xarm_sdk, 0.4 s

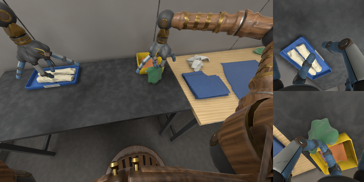R 630 -242 161, 0 0 -100, 97 24 -1, 0, tips 0 0 172, 139 0 161, -1 17 181, -140 0 161. L 620 388 223, -1 0 -100, -98 -17 1, 30, tips 0 25 179, 146 0 157, 0 -25 179, -146 0 158. Base. Head -10 54. Camera 109 -12 648, 58 -10 -81, -17 -99 0
right.set_servo_cartesian([629.7, -241.8, 161.3, -179.7, 0.0, 103.9])
right.set_gripper_position(0)
right.move_thumb(0.0, 0.0, 172.2)
right.move_index(139.5, 0.1, 160.8)
right.move_middle(-0.7, 16.8, 181.5)
right.move_ring(-139.6, -0.1, 160.7)
left.set_servo_cartesian([620.3, 388.2, 223.2, 179.7, 0.0, -79.9])
left.set_gripper_position(131)
left.move_thumb(0.0, 25.0, 178.6)
left.move_index(146.3, -0.1, 157.2)
left.move_middle(-0.1, -24.7, 178.6)
left.move_ring(-145.6, 0.0, 157.7)
base.move(0.0, 0.0, 0.0)
head.move(-9.9, 54.0)

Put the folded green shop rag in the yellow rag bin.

right.set_servo_cartesian([629.1, -241.7, 164.0, -179.7, -0.1, 113.8])
right.move_thumb(0.0, 5.5, 168.7)
right.move_index(140.0, 0.1, 160.4)
right.move_middle(0.4, 8.5, 177.5)
right.move_ring(-140.6, -0.1, 160.1)
left.set_servo_cartesian([620.5, 388.3, 223.0, 179.7, -0.1, -79.9])
left.set_gripper_position(130)
left.move_thumb(0.0, 25.7, 178.3)
left.move_index(145.4, -0.1, 157.6)
left.move_middle(0.0, -24.6, 178.7)
left.move_ring(-146.0, 0.0, 157.4)
base.move(0.0, -0.1, 0.0)
